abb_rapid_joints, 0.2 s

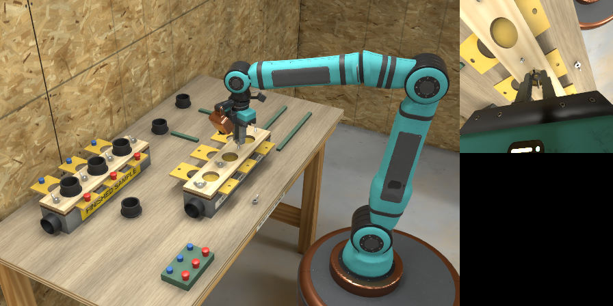R joints -12 -12 112 1 80 -56, 522 101 152, -1 2 -100, -92 38 1, 19. Base. Camera -120 1549 1157, 35 -75 -56, -91 -42 -1
MoveAbsJ [-11.9,-11.7,112.1,1.1,79.8,-55.8], vmax, fine, tool0;
g_MoveTo 18.9;
Set_base [0.0,0.0,0.0];

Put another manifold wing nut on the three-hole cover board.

MoveAbsJ [-8.3,-10.8,112.5,0.5,78.4,-59.3], vmax, fine, tool0;
g_MoveTo 0.0;
Set_base [0.2,0.1,0.0];
